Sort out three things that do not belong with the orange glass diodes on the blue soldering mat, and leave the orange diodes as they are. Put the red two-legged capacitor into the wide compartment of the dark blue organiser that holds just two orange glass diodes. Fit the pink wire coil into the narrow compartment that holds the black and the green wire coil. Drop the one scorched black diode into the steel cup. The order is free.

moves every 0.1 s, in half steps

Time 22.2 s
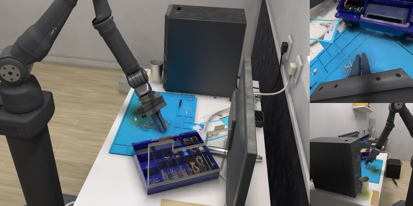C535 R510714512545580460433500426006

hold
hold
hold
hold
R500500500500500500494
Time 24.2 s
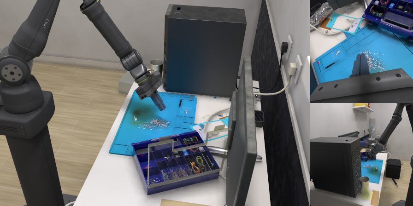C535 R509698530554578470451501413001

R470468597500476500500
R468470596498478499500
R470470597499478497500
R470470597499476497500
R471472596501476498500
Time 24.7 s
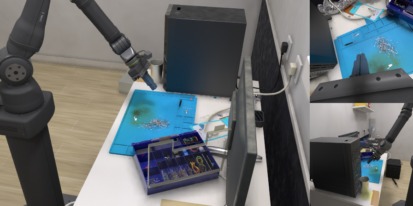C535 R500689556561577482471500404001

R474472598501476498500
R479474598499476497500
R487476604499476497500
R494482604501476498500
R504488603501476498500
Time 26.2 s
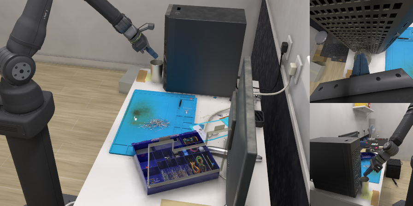C535 R504683612566574511516500401001

R504506501502500487500
R504508501501500484500
R505510503503500485500
R505514503504500486500
R504522505503500488500
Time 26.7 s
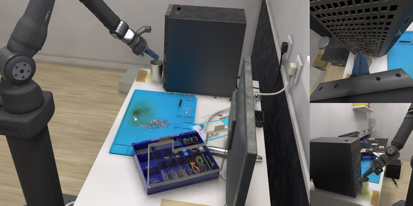C535 R505685613575565512516500401001

R502530504
R501534503
R500522500
hold
hold
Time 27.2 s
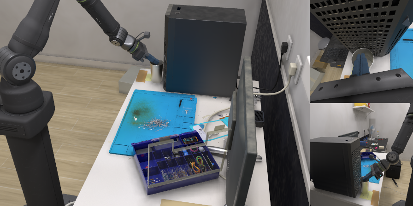C535 R505691613577563513516500401001

R498500499500500500515
hold
R500500500
hold
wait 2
R498498499
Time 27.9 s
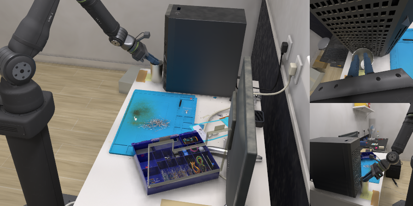C535 R505691613577563513516500401016

R489482498
R476462496
R458450494499500504500
R446450491499500509500
R443458489497500512500
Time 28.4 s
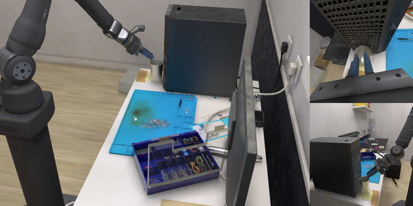C535 R497682612575565513516500401016

R440468490497500515500
R446476491497500515500
R459484493498500511500
R474490495498500506500
hold
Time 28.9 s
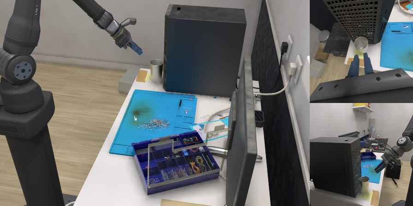C535 R485676610568573511517500401016

hold
hold
hold
hold
hold
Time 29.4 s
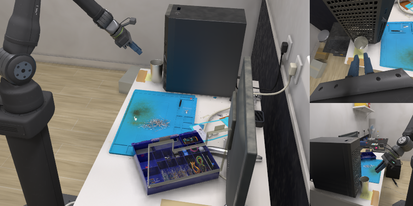C535 R485676610568573511517500401016

hold
hold
hold
hold
hold
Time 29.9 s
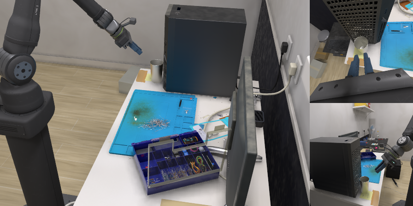C535 R485676610568573511517500401016

done
